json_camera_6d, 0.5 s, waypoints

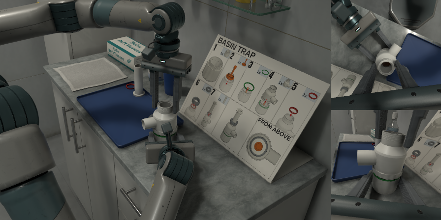R -3 80 1040, -10 -24 97, 99 -4 10, 71. L 0 -12 980, -2 84 55, -91 -24 34, 54. Base. Camera 660, 2 -84 -54
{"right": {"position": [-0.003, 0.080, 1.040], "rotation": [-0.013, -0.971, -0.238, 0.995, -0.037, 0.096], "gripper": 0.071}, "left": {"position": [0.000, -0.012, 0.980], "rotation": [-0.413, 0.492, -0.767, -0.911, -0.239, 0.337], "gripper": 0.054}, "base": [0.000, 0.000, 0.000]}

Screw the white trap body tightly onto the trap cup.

{"right": {"position": [-0.003, 0.080, 1.040], "rotation": [-0.013, -0.971, -0.239, 0.995, -0.037, 0.095], "gripper": 0.061}, "left": {"position": [0.001, -0.012, 0.980], "rotation": [0.697, 0.403, -0.593, -0.717, 0.366, -0.594], "gripper": 0.054}, "base": [0.000, 0.000, 0.000]}
